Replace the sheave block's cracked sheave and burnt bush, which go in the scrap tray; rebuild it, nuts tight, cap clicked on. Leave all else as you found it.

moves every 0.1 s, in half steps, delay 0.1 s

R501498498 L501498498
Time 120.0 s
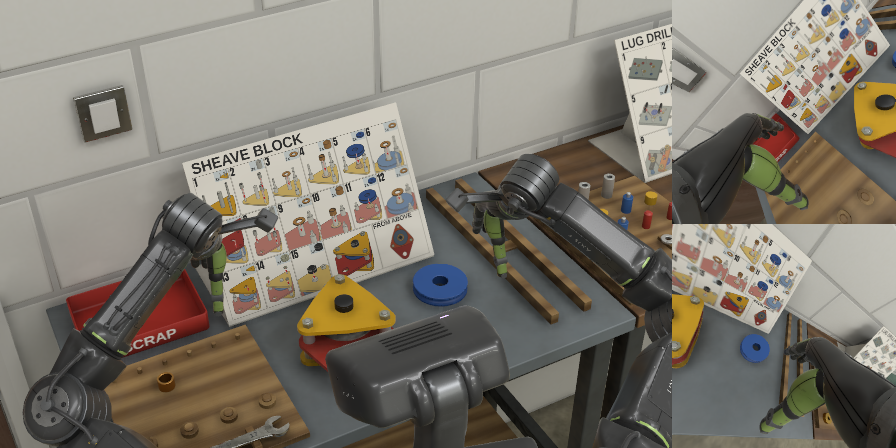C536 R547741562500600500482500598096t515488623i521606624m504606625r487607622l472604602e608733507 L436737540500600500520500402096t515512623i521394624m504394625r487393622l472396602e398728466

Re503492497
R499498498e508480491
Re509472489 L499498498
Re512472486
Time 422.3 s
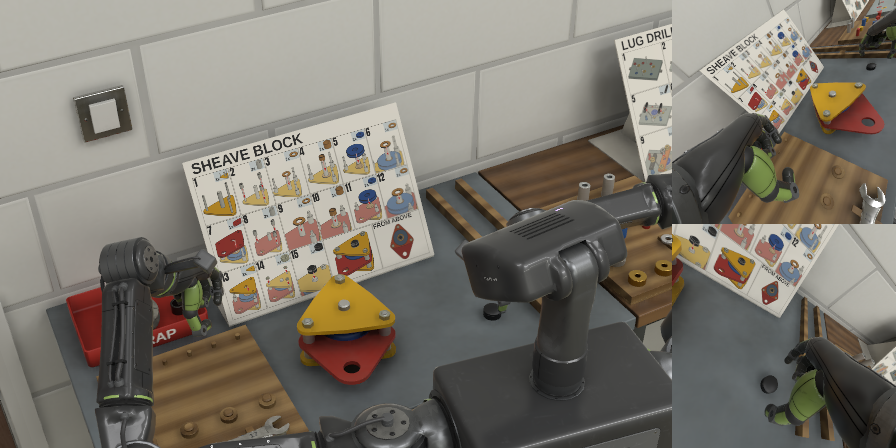C536 R550773574500600499478501597047t515504623i514589624m507544574r490540566l478539560e632720562 L435748531526596495482500402025t516481607i516426608m506456574r490460566l479461560e424739447

L504496499
L506494498
hold
hold
L501498498
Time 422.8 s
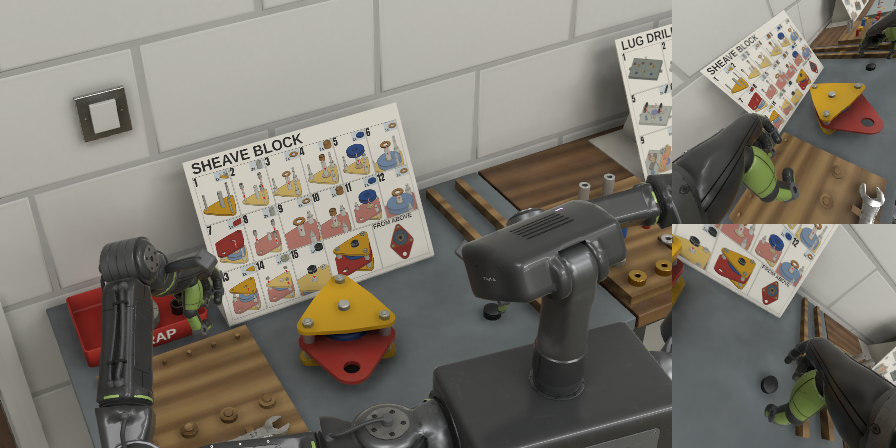C536 R550773574500600499478501597047t515504623i514589624m507544574r490540566l478539560e632720562 L436747531526596495482500402025t516481607i516426608m506456574r490460566l479461560e424739447

Rt500499500i501501500m500500501
Rt500495501i502506502m499501514r500499505l501499501
Rt500490501i504512501m498515536r499503529l501498516
Rt500487500i505511501m497547547r496529551l499512540
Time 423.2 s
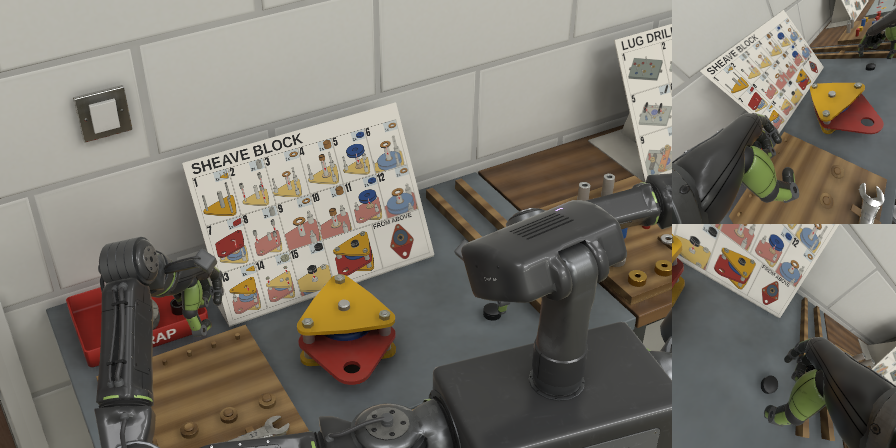C536 R550773574500600499478501597052t515501624i516594625m506543583r490539569l479539561e632720562 L435747531526596495482500402025t516481607i516426608m506456574r490460566l479461560e424739447

Rt500489499i505510499m498558535r495556548l493545546
Ri503505499m500546514r495562525l492565525
Rm500520501r501534506l495549504
Rm500508500r502515498l499525493
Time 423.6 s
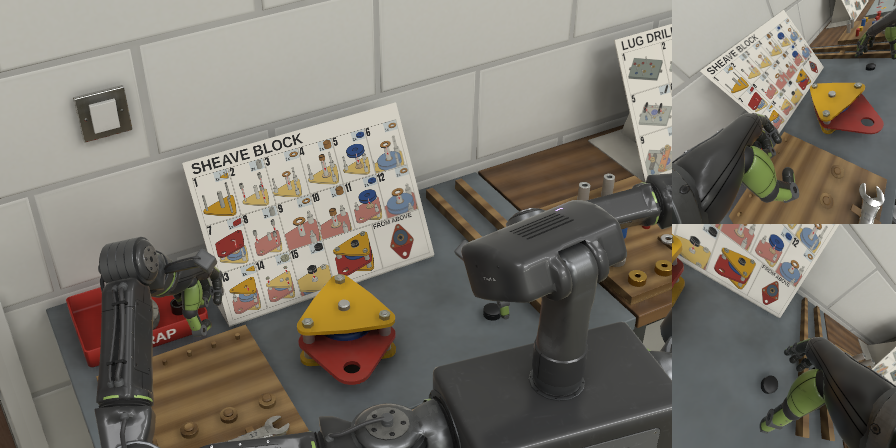C536 R550773574500600499478501597096t515488623i521605624m504601625r485597623l472589608e632720562 L435747531526596495482500402025t516481607i516426608m506456574r490460566l479461560e424739447

Rm500504500r502507499l500508496
Rt500501500i500499500m500499500r501503499l500503498e499508498 Le499514509
R502508499t500511501i500484501m500489500r500489500l500493503
R504520499t500516501m500488500r500489500l500493504
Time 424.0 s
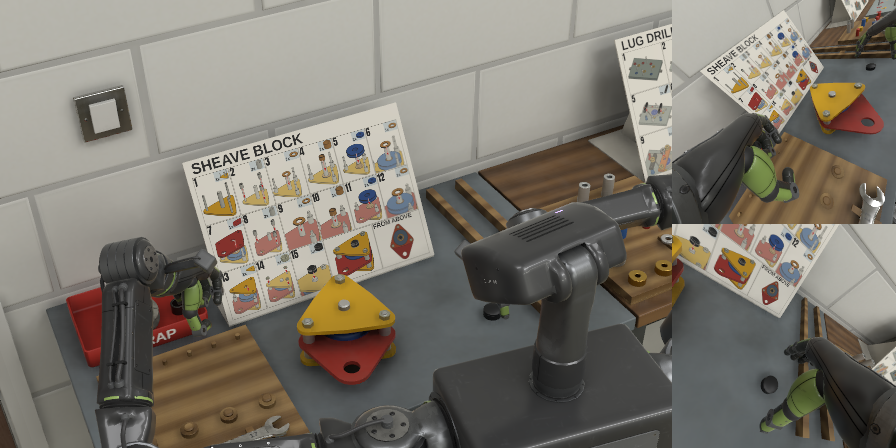C536 R550774574500600500478500597095t515491624i521601625m504602625r487602622l472601603e632722562 L435748531526596495482500402025t516481607i516426608m506456574r490460566l479461560e423741448

R502524499t500515501i500487500m500488500r500489500l500492504
R502522499t500513500i500488500m500488500r500489500l501485504
R501512498t500513500i500488500m500488500r500489500l501493503
Rt500506500i500494500m500488500r500489500l500491501
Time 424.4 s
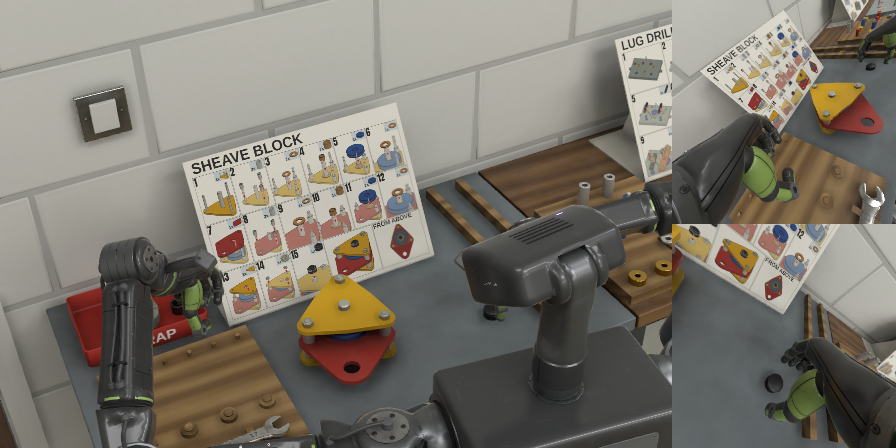C536 R550778574500600499478501597063t515508624i521584625m504588625r487588622l473588609e632723563 L435747531526596495482500402025t516481607i516426608m506456574r490460566l479461560e423741448

Rt500504500i500495500m500495500r500495500
R504498499t500503500i500498500m500495500r500495500l500496500
Rl500497500
Ri500498500m500498500
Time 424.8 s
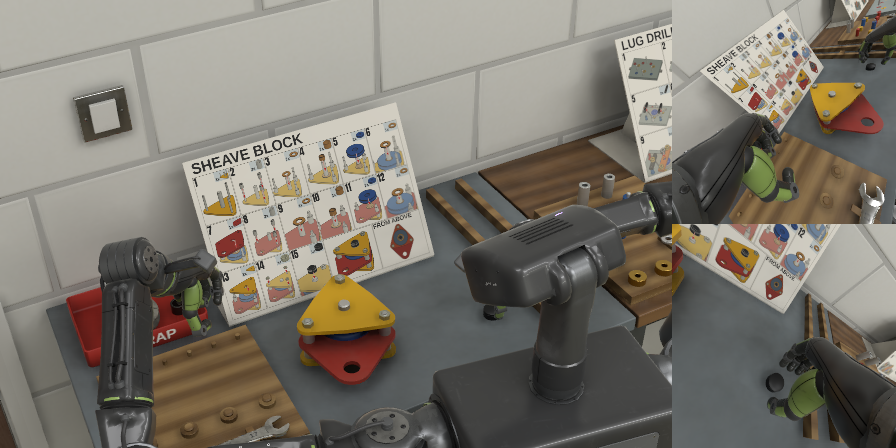C536 R550778574500600500478500597049t515514624i521578625m504579625r487580622l472583609e632724563 L435747531526596495482500402025t516481607i516426608m506456574r490460566l479461560e423741448

Rt500511498i500493499m500496499
Rt500505500i500497500m500499500
Rt500499500i500502500m500501500
R502508501
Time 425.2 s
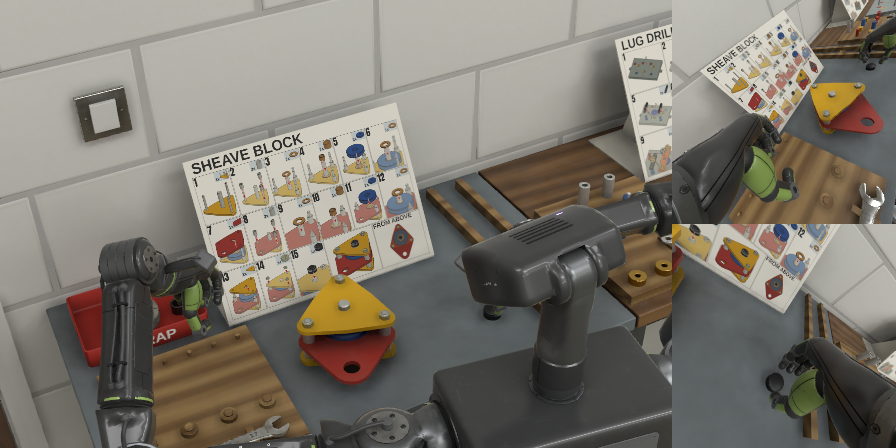C536 R550778574500600500478500597038t515521624i521573625m504576625r487578622l472580609e632724563 L435747531526596495482500402025t516481607i516426608m506456574r490460566l479461560e423741448

R502524501m500501500
R502530501
R502524499502500501500
R502514499
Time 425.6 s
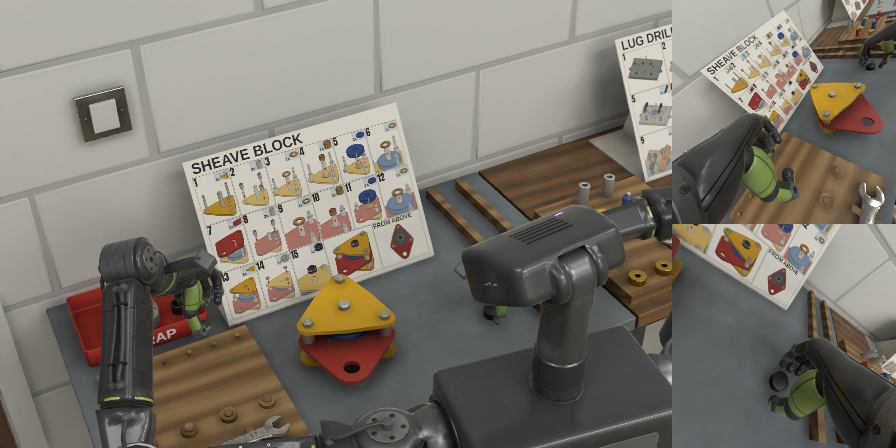C536 R550784575500600500478500597045t515517624i521577625m504577625r487578622l472580609e632727564 L435747531526596495482500402025t516481607i516426608m506456574r490460566l479461560e423741448

R502504499500500500500
hold
hold
Rt500505500i500496500m500495500r500494500l500496500
hold
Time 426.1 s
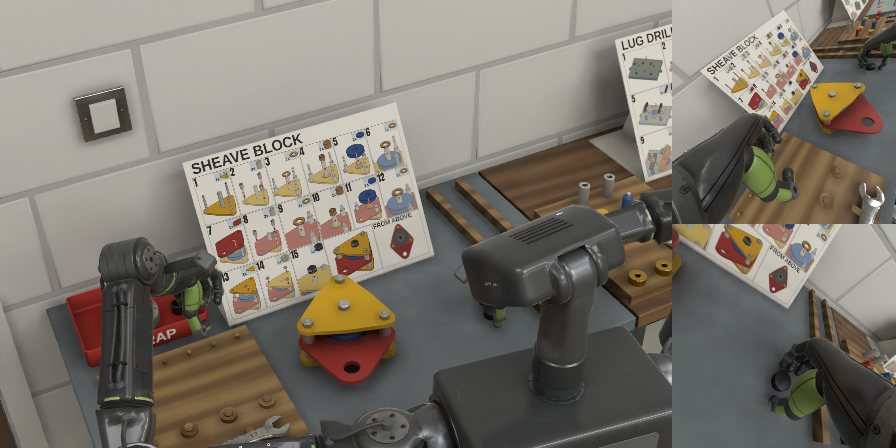C536 R550785575500600500478500597045t515517624i521577625m504577625r487578622l472580609e631727564 L435747531526596495482500402025t516481607i516426608m506456574r490460566l479461560e423741448

Ri500496500m500495500r500494500l500496500
Rt500504500i500496500m500495500r500494500l500496500
Ri500496500m500495500r500494500l500496500
Rt500503500i500496500m500495500r500494500l500496500
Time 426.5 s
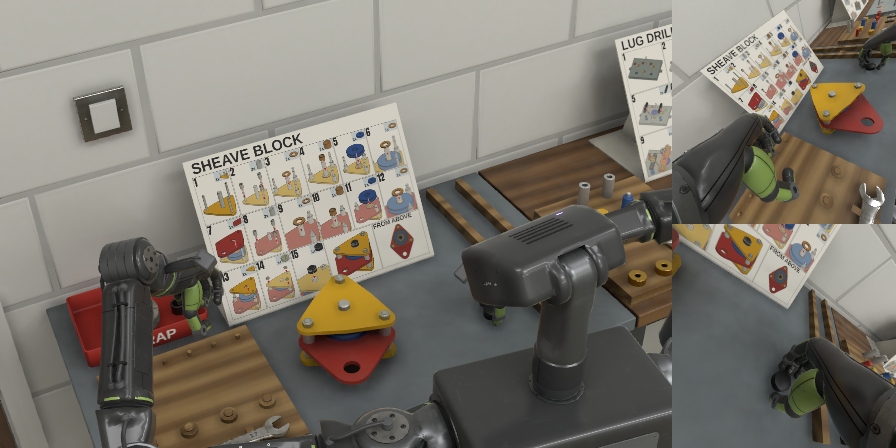C536 R550785575500600500478500597035t515522624i521572625m504571625r487571622l472575609e631727564 L435747531526596495482500402025t516481607i516426608m506456574r490460566l479461560e423741448

Rt500504500i500496500m500495500r500494500l500495500
Rt500504500i500496500m500495500r500494500l500495500
Rt500499500i500496500m500500499r500494499l500495500
Ri500496500m500500499r500494499l500494500
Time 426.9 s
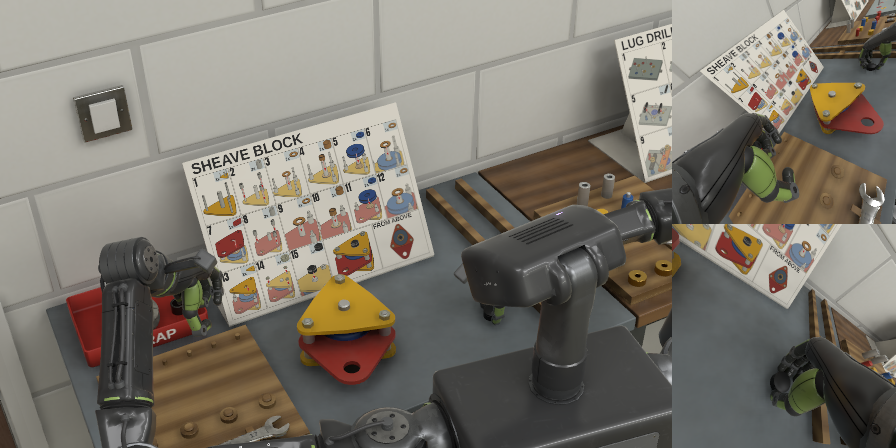C536 R550785575500600500478500597027t515524625i521567625m504566626r487562622l472569609e631727564 L435747531526596495482500402025t516481607i516426608m506456574r490460566l479461560e423741448

Rt500507498i500498499m500497499r500499500
Rt501521495i500494498m500494499
Rt502524493i499492497m500493498r500502500
Rt502521494i499491497
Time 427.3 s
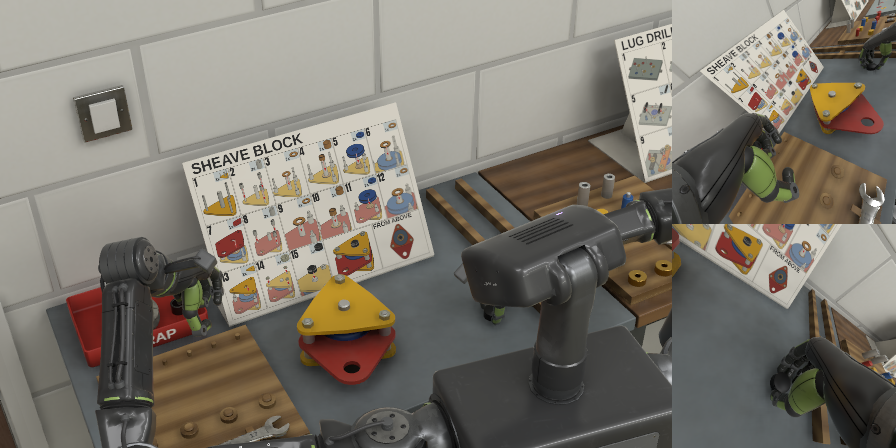C536 R550785575500600500478500597025t515526624i521566625m504566625r487559622l472564609e631727564 L435747531526596495482500402025t516481607i516426608m506456574r490460566l479461560e423741448

Ri499490497m501491497l500499500
Rt501518495i500489497
hold
R501492498
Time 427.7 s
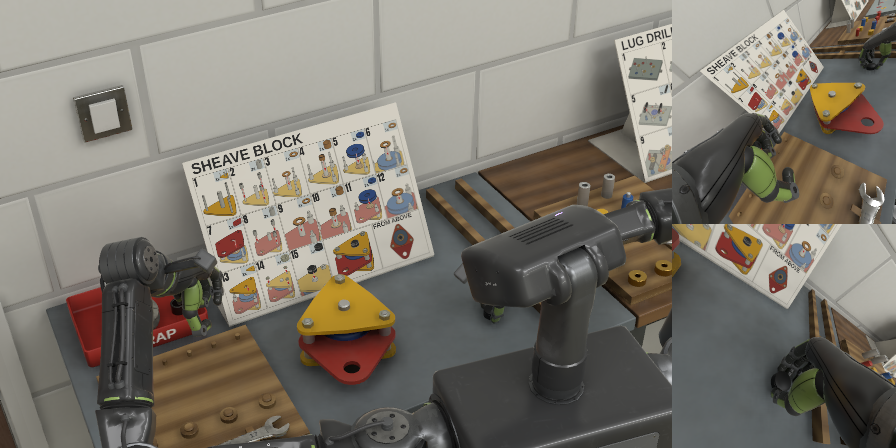C536 R550785575500600500478500597024t516528624i521566625m504567626r487560621l472563609e631727564 L435747531526596495482500402025t516481607i516426608m506456574r490460566l479461560e423741448

R501482498
R502462499500498500500
R504444499500494500500
R502422499500490500500
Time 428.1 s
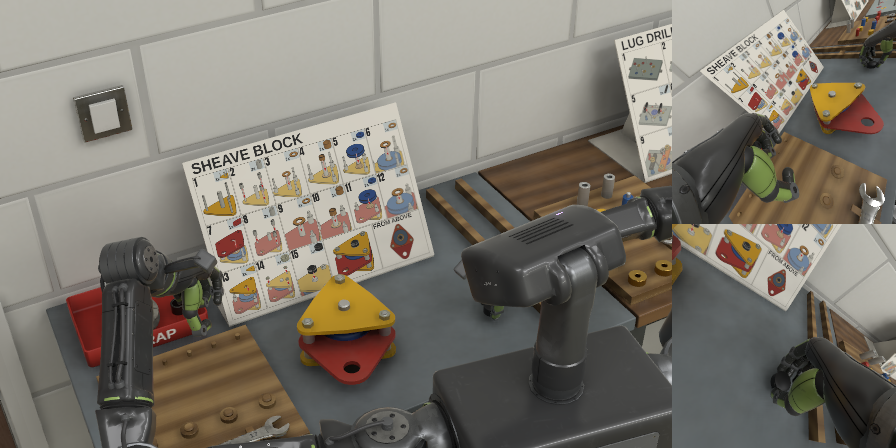C536 R550781575500600500477500597024t516527624i521566625m504566626r487560621l472562609e632725563 L435747531526596495482500402025t516481607i516426608m506456574r490460566l479461560e423741448

R495408497500488500500
R475408493500488500500
R452424486500488500500e457454496
R425454479500488500500e432462504
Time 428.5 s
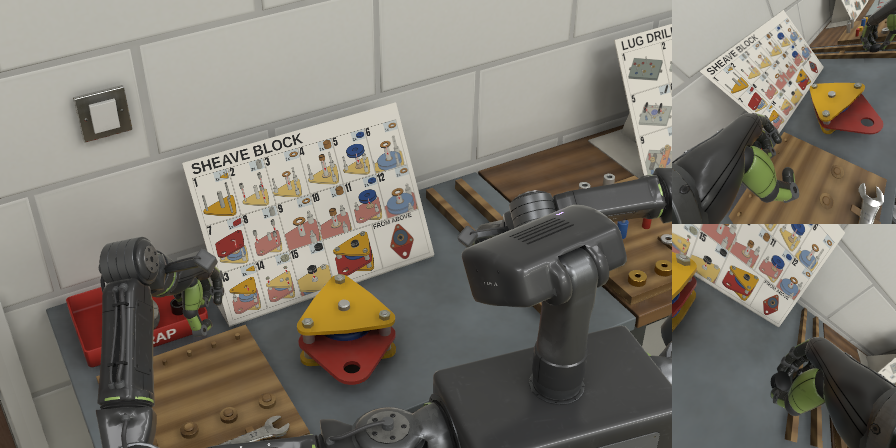C536 R548763574500600500470500595024t516527624i521566625m504566626r487560621l472562609e632717561 L436747531526596495482500402025t516481607i516426608m506456574r490460566l479461560e423741448

R409480476500488500500 L502498499
R404496475500486500500
R406500474501486502500
R406500474501488502500
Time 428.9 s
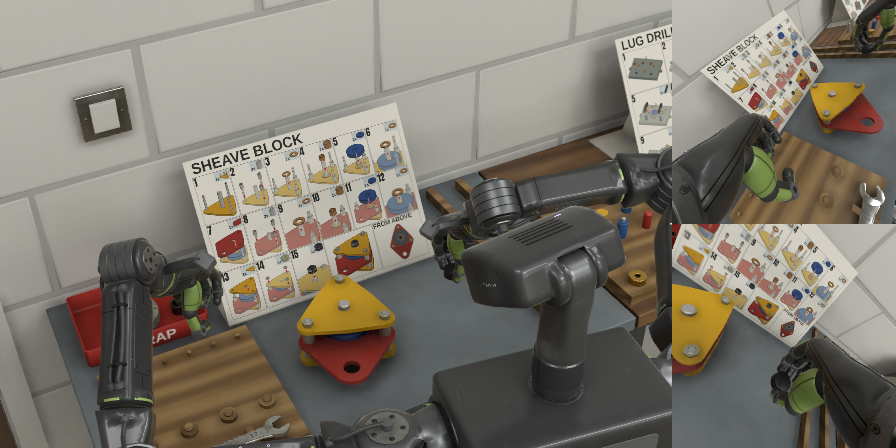C536 R529757569501600500461500592024t516527624i521566625m504566626r487560621l472562609e615711562 L435748531526596495482500402025t516481607i516426608m506456574r490460566l479461560e423741448

R404498475501488502500t500518495
R402498474501486502500
R404498473501488502500t501521494i499489497m500489496
R408498474501488502500t502524492i499487496
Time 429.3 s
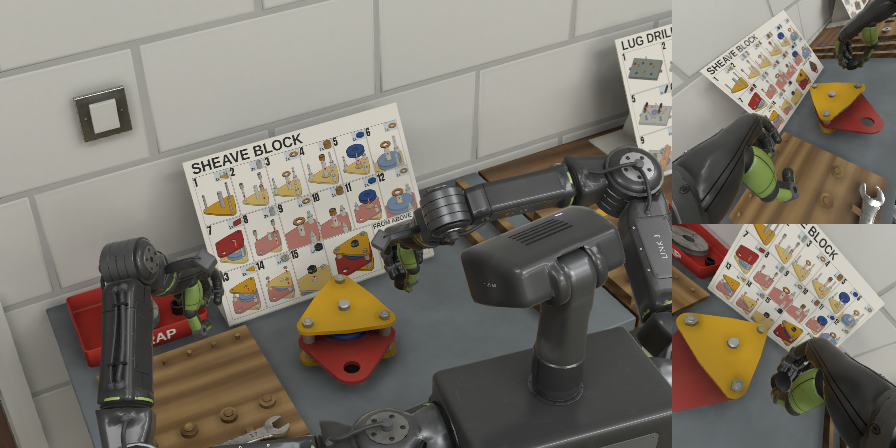C536 R505757564501600500451500587024t515527624i521566625m504566626r487560621l472562609e590711561 L435747531526596495482500402025t516481607i516426608m506456574r490460566l479461560e423741448

R415498476501488502500t502527491i499486496m501488495
R434502483501490502500
R457504488501494502500
R477506492
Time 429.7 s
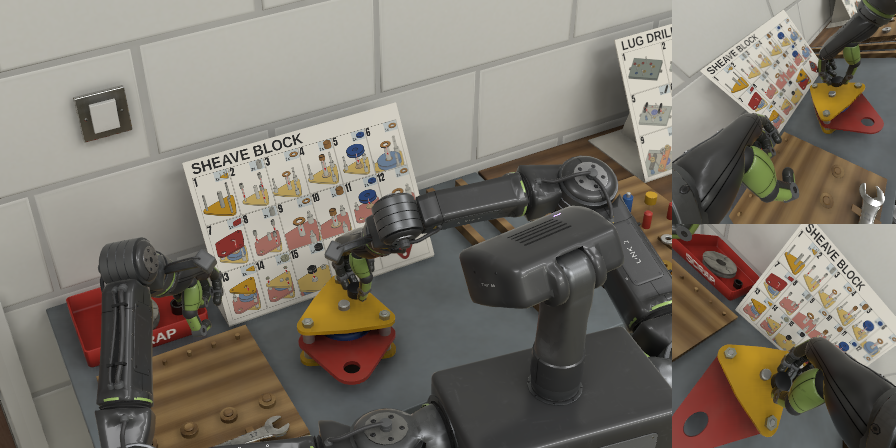C536 R488758560501600500444500583023t515528624i521566625m504566626r487560621l472562609e577713557 L435748531526596495482500402025t516481607i516426608m506456574r490460566l479461560e423741448

R491506497501498502500t501518494i499490497m500490496
Rt501518495
hold
Ri500491497
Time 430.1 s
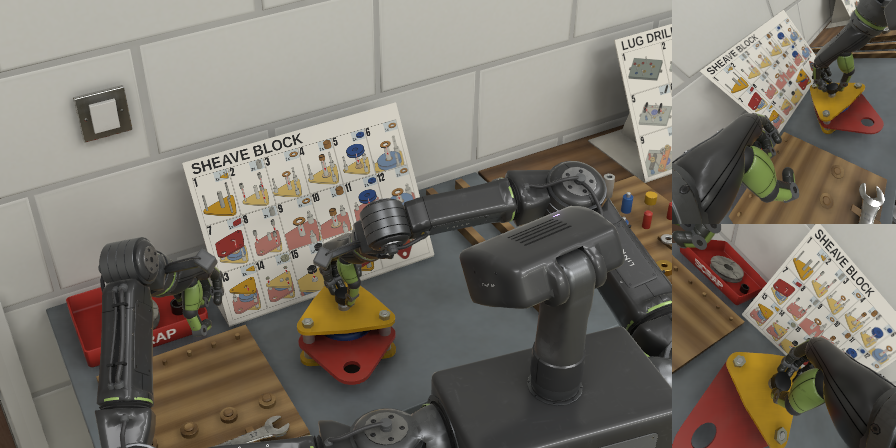C536 R486759559500600500443500582024t515527624i521566625m504566625r487560621l472562609e576713556 L435747531526596495482500402025t516481607i516426608m506456574r490460566l479461560e423741448

R501498498
hold
hold
hold
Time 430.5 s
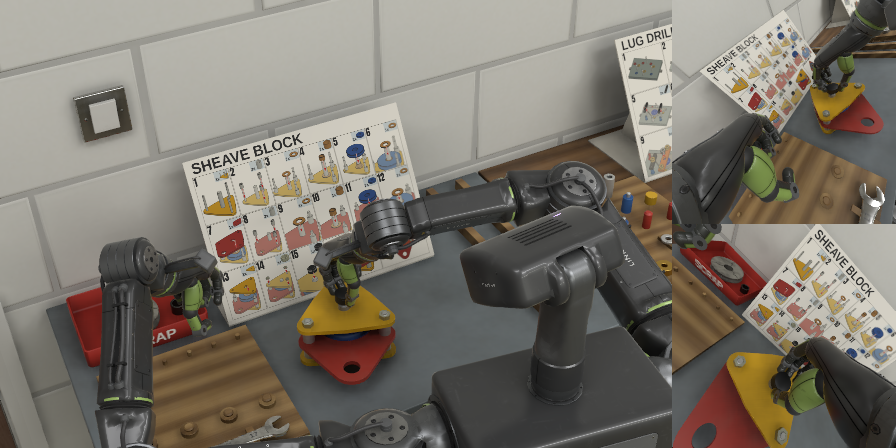C536 R486759559500600500443500582024t515527624i521565625m504566625r487560621l472562609e576713556 L435747531526596495482500402025t516481607i516426608m506456574r490460566l479461560e423741448

hold
R502502499
R500506500
R500510500
R500510500
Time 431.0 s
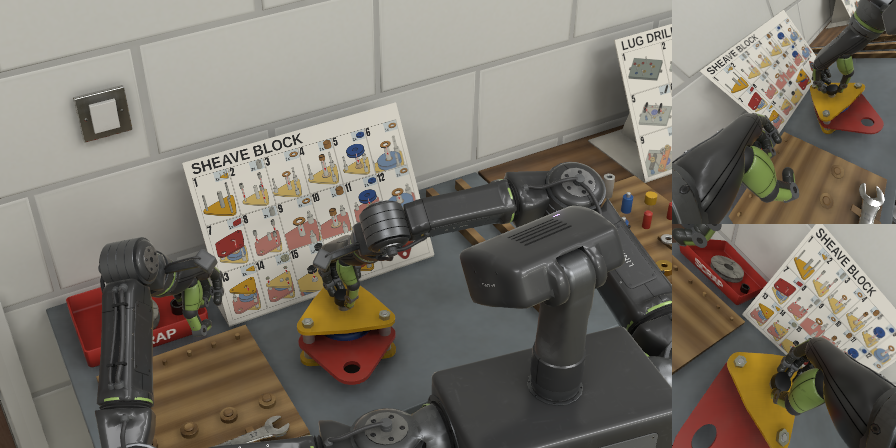C536 R485761559500600500443500582024t515527624i521565625m504566625r487560621l472562609e575714557 L435747531526596495482500402025t516481607i516426608m506456574r490460566l479461560e423741448

R502510499
R504508499
R504508499
R504512499t502520494i499491498
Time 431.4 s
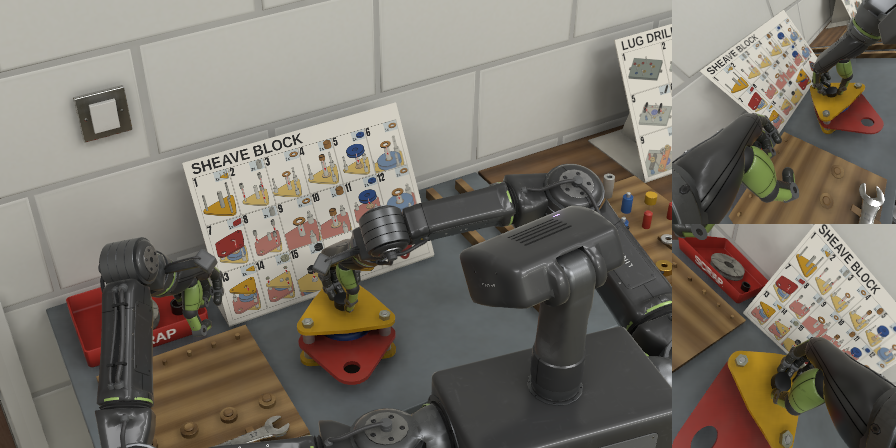C536 R485763559500600500443500582024t515527624i521565625m504566625r487560621l472562609e575715557 L435747531526596495482500402025t516481607i516426608m506456574r490460566l479461560e423741448

R502510499t502519494i499492498
R502512499t502522493i499490498m501490496
R502516499t502525492i499489497m501489496
R502520499t502528490i499487496
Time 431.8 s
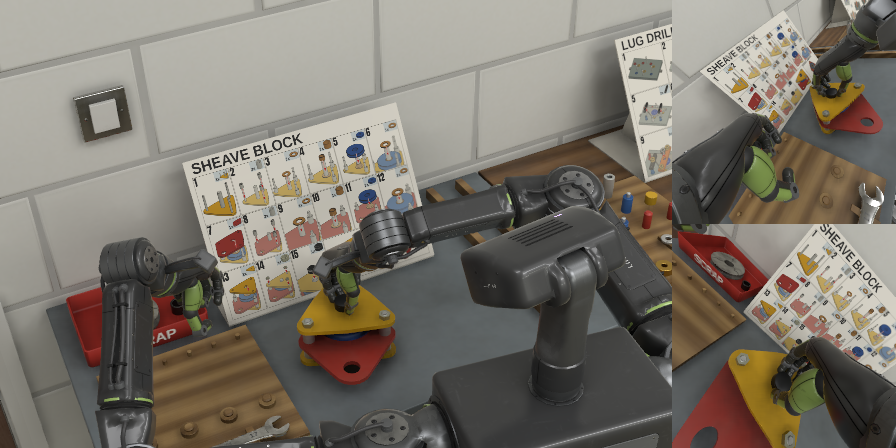C536 R485764559499600501443499582023t516527624i521565625m504565624r487560621l472562609e575716557 L436747531526596495482500402025t516481607i516426608m506456574r490460566l479461560e423741448

R502524499
R501500502500500500500t503529490i500487496m500491498
hold
R500500500500500500500
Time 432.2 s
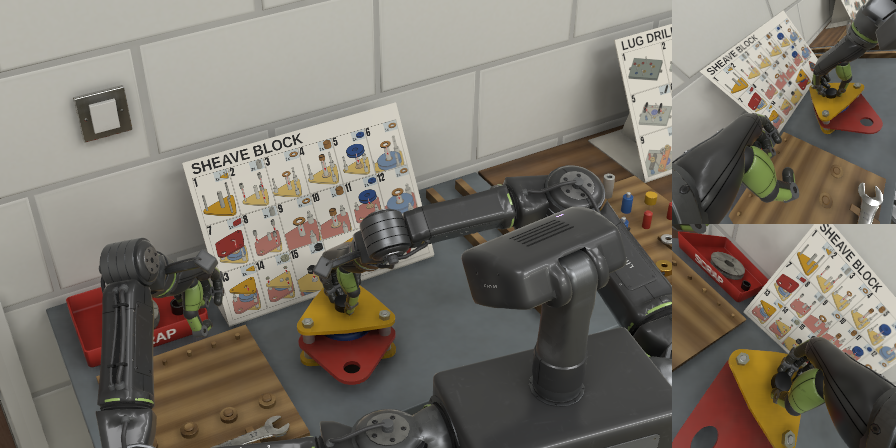C536 R485764559499600501443499582023t516527624i521565625m504565625r487560621l472562609e575716557 L436747531526596495482500402025t516481607i516426608m506456574r490460566l479461560e423741448

R502500499
hold
hold
R502498499
hold
hold
hold
R502498499
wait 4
Rt501515496i499494498m501495498
R502500499t499500500i500499500m500499500
R502502499t500498500i500502500m500502500r500502500l500502500
Rt500496500i500504500m500504500r500505500l500505500
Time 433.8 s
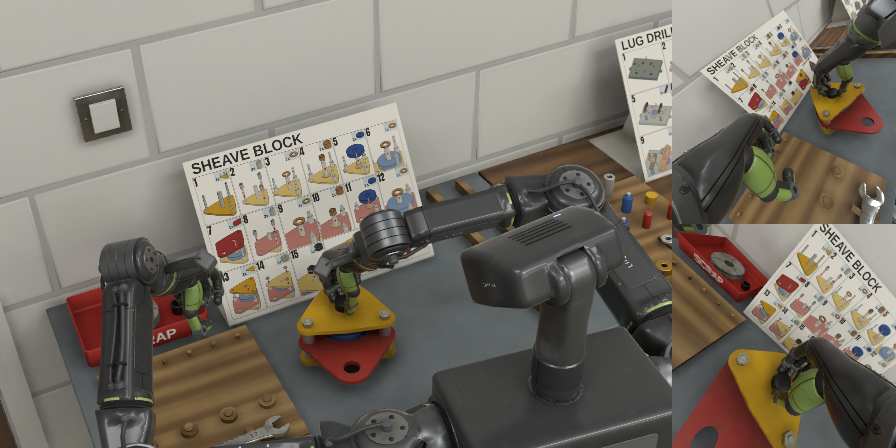C536 R485764559499600501443499582025t515525625i521566625m504566625r487560621l472562609e575716557 L435747531526596495482500402025t516481607i516426608m506456574r490460566l479461560e423741448

R502500499499500498500t500491500i500511500m500511500r500513500l500514500
Rt500481499i500518500m500520499r500519501l501520500
R503500497t500480499i500514500m500521499l499518500
Rt500489499i500508500m501517499r500512500l501511499
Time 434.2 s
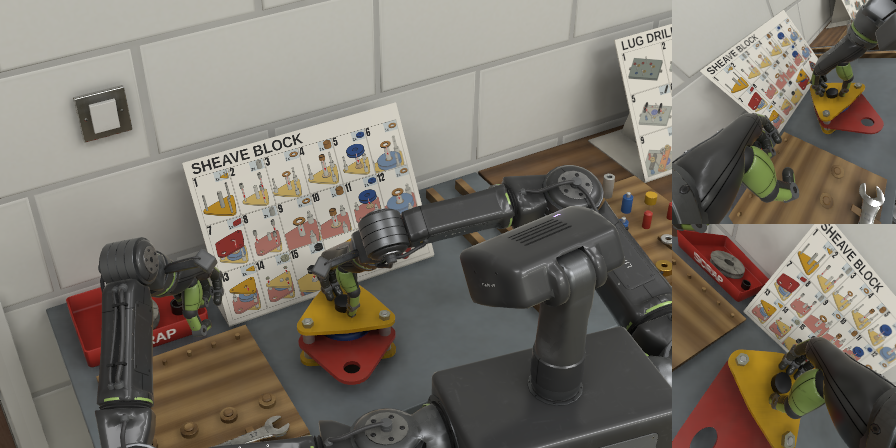C536 R485764559500600500443500582052t515512624i521579625m504580625r487576622l472580610e575716557 L435747531526596495482500402025t516481607i516426608m506456574r490460566l479461560e423741448

Rt499500500i500504500m501504500
Rt500504501m500496501
Ri500503501m500494501
Rm500495501
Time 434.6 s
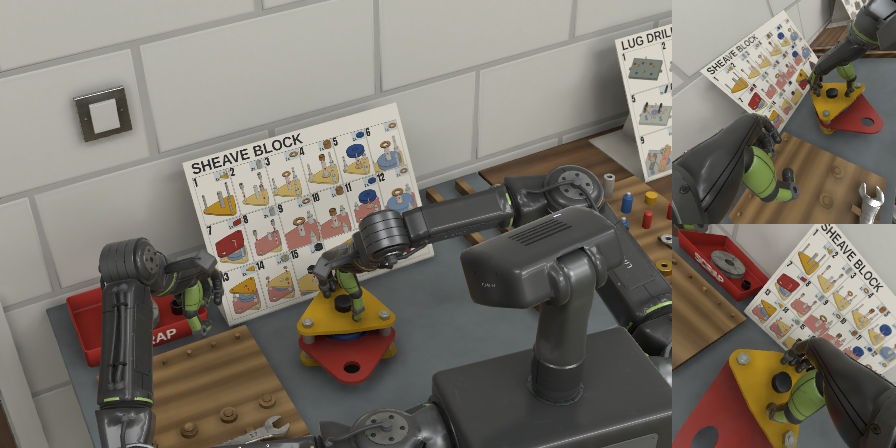C536 R485764559500600501443500582063t515508624i521584625m504588625r487585622l473587609e575716557 L435747531526596495482500402025t516481607i516426608m506456574r490460566l479461560e423741448

Rt500501500
Rm500497500
hold
Ri500501499
R502490499
